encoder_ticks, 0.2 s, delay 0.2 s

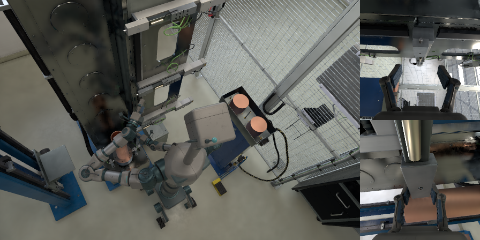R joints 14 -4 -50 51 -128 -29 -126, 506 95 845, 89 44 -8, -8 -1 -100, 45. L joints 68 55 -54 141 -146 38 -34, 437 36 1412, 64 -77 0, 0 0 100, 82. Torso joints 533. Base. Camera -215 358 2748, 30 -32 -90, -52 -85 13
2204,2004,1478,2626,588,1715,615,45,2826,2671,1431,3648,389,2480,1657,82,533,0,0,2048

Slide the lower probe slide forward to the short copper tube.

2234,1949,1469,2558,592,1715,624,29,2826,2673,1430,3646,390,2478,1655,82,533,0,0,2048
